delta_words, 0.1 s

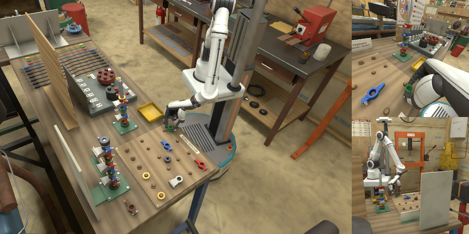R 45 954 877, -21 92 -33, -84 0 54, 10, tips 22 45 176, 22 90 178, 9 62 99, -14 57 88, -30 57 80. Base. Camera 983, 5 71 71, 100 -8 0

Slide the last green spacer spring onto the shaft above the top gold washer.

R up 5 close 10t500506499i500495499m500500496r500501496l500501497 B500500500
